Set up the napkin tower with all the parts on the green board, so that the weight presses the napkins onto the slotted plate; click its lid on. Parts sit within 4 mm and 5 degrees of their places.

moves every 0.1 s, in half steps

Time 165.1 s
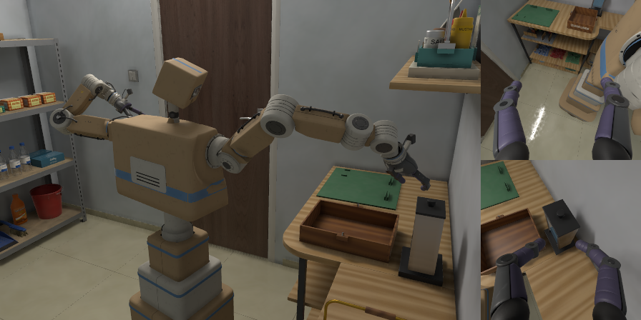C519 R626609506558571540558500418049t500466646i500532646e528557501 L389600676579560485487492401126t500575646i500426647e313593645

hold
hold
hold
hold
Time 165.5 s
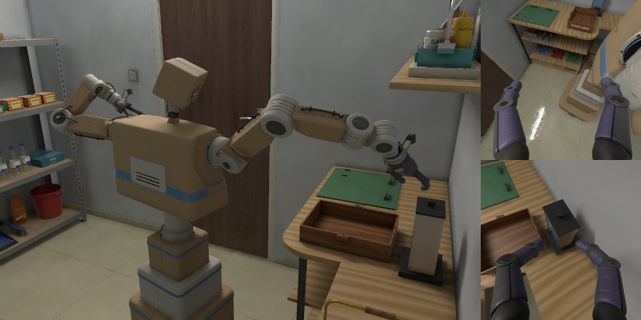C519 R626609506558571540558500418049t500466646i500532646e528557501 L389600676579560485487492401126t500575646i500426647e313593645

done
